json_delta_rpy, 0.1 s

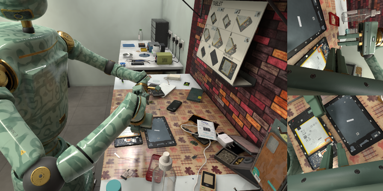R 527 -76 76, 7 52 -85, 99 -14 -1, 12. L 524 16 93, 4 -92 -40, -34 -39 86, 2. Base. Camera 567 -655 553, -4 87 -48, 100 5 1

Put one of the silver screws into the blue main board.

{"right": {"position": {"x": -2.3, "y": 0.6, "z": -17.2}, "rotation": {"roll": -0.6, "pitch": 0.0, "yaw": -0.1}}, "left": {"position": {"x": -9.1, "y": -5.1, "z": -2.6}, "rotation": {"roll": -1.0, "pitch": 9.9, "yaw": 5.5}, "grip": 0.04}}
